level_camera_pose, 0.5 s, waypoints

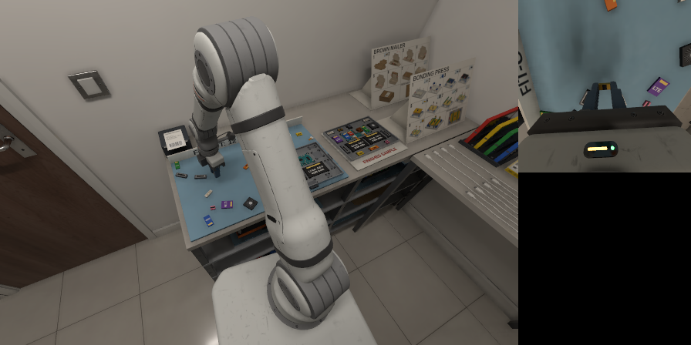R -170 636 507, 0 100 1, 62 1 -79, 21. Base. Head -17 52. Camera 697, 0 78 62, 100 0 0
R457659377500600501562501421021 B500500500 E500500

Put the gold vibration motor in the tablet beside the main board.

R486658389500600500595500468015
